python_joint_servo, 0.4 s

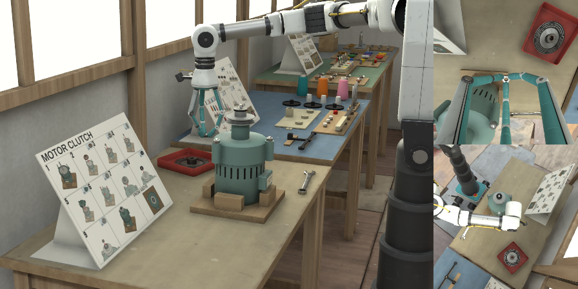R joints 79 47 -87 69 -96 82 -38, 619 -303 174, 0 0 -100, -50 -86 0, 12, tips 0 -11 199, 11 7 199, -11 7 199. Torso joints 407. Base. Camera 59 1417 696, 28 -91 -29, -96 -29 1
arm.servo_j([1.383, 0.825, -1.519, 1.208, -1.668, 1.433, -0.656])
arm.gripper.move(0.012)
arm.move_thumb(0.000, -0.011, 0.199)
arm.move_index(0.011, 0.007, 0.199)
arm.move_middle(-0.011, 0.007, 0.199)
torso.move(0.407)
base.move(0.000, 0.000, 0.000)

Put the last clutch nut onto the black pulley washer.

arm.servo_j([1.447, 0.857, -1.547, 1.304, -1.640, 1.470, -0.937])
arm.gripper.move(0.000)
arm.move_thumb(0.000, -0.001, 0.195)
arm.move_index(-0.002, -0.001, 0.194)
arm.move_middle(0.002, -0.001, 0.194)
torso.move(0.406)
